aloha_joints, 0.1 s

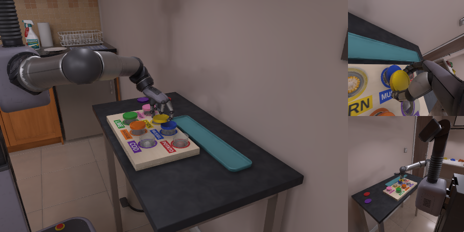R joints 136 71 38 124 62 89 -69, 440 -314 948, 0 -1 -100, 50 -87 1, 53, tips 13 6 104, 20 71 105, 5 71 105, -9 36 47. Torso joints 755. Base. Camera -11 -1090 1336, 50 77 -40, 83 -55 -2
[2.372, 1.236, 0.666, 2.163, 1.075, 1.547, -1.212, 0.66, 0.013, 0.006, 0.104, 0.020, 0.071, 0.105, 0.005, 0.071, 0.105, -0.009, 0.036, 0.047, 0.755, 0.000, 0.000, 0.000]

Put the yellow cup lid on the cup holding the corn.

[2.249, 0.948, 0.759, 2.081, 1.213, 1.501, -1.030, 0.47, 0.013, 0.018, 0.104, 0.019, 0.065, 0.105, 0.005, 0.065, 0.104, -0.009, 0.036, 0.047, 0.755, 0.000, 0.000, 0.000]
